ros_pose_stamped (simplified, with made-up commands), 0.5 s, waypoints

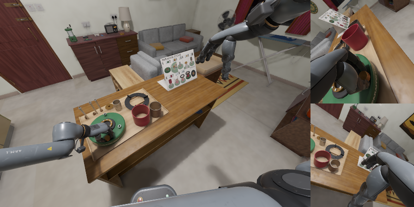R 439 -244 485, 0 0 -100, 97 25 0, 96, tips 17 -13 122, 29 106 123, 6 107 125, -18 107 121. L 432 237 83, 0 -1 -100, -67 74 0, 20, tips 16 -27 123, 25 -64 125, 6 -63 124, -14 -43 56. Camera 130 -10 659, 68 -8 -73, -12 -99 0
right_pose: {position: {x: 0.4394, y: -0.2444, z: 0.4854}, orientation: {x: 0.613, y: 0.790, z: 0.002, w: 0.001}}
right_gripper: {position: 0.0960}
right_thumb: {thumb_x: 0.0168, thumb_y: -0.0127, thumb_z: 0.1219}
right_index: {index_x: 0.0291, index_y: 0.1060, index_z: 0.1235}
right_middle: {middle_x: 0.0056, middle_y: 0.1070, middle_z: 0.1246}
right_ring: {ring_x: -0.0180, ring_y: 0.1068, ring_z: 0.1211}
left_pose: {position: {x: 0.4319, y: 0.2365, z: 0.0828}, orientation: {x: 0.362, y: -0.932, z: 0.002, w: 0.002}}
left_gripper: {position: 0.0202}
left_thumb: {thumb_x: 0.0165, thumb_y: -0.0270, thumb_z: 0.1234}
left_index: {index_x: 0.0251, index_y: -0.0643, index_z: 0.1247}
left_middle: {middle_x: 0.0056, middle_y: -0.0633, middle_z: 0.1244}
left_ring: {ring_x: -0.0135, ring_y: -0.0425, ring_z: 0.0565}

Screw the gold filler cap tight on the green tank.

right_pose: {position: {x: 0.4391, y: -0.2441, z: 0.4861}, orientation: {x: 0.613, y: 0.790, z: 0.002, w: 0.001}}
left_pose: {position: {x: 0.4322, y: 0.2360, z: 0.0828}, orientation: {x: 0.289, y: -0.957, z: 0.001, w: 0.001}}
left_gripper: {position: 0.0054}
left_thumb: {thumb_x: 0.0196, thumb_y: -0.0525, thumb_z: 0.1149}
left_index: {index_x: 0.0240, index_y: -0.0499, index_z: 0.1198}
left_middle: {middle_x: 0.0056, middle_y: -0.0511, middle_z: 0.1194}
left_ring: {ring_x: -0.0133, ring_y: -0.0417, ring_z: 0.0571}
